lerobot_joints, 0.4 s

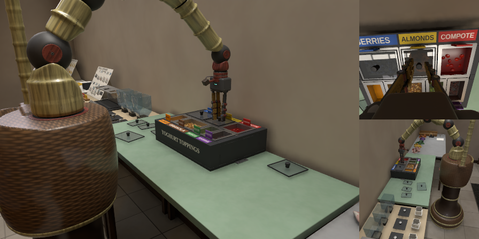R joints 4 37 29 71 0 43 -3, 703 -44 134, 0 0 -100, -2 -100 0, 32. Torso joints 324. Base. Camera -120 -944 491, 53 80 -29, 83 -56 -3
{"j1.pos": 3.9, "j2.pos": 36.5, "j3.pos": 29.3, "j4.pos": 70.9, "j5.pos": 0.3, "j6.pos": 43.1, "j7.pos": -2.8, "grip.pos": 25, "t1.pos": 323.6, "forward.pos": 0.0, "left.pos": 0.0, "turn_left.pos": 0.0}

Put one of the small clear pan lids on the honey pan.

{"j1.pos": 3.6, "j2.pos": 34.7, "j3.pos": 28.9, "j4.pos": 71.8, "j5.pos": 0.3, "j6.pos": 44.4, "j7.pos": -2.5, "grip.pos": 25, "t1.pos": 323.6, "forward.pos": 0.0, "left.pos": 0.0, "turn_left.pos": 0.0}
